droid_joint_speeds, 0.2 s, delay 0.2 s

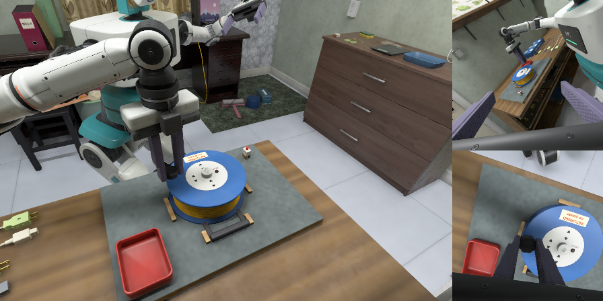R joints 110 67 -87 99 -79 109 -116, 427 -380 910, 1 1 -100, 50 86 1, 29. L joints -2 73 40 109 -29 87 -72, 323 271 1068, 12 -96 -26, -91 0 -42, 128. Torso joints 193. Base. Camera 676 -695 1282, -29 73 -62, 92 40 4

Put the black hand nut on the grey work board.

[-0.37, 0.35, -0.15, 0.27, -0.25, -0.43, 0.35, 1.00, 0.00, 0.00, 0.00, -0.01, 0.00, 0.00, -0.01, 0.00, 0.000, 0.000, 0.000, 0.00]
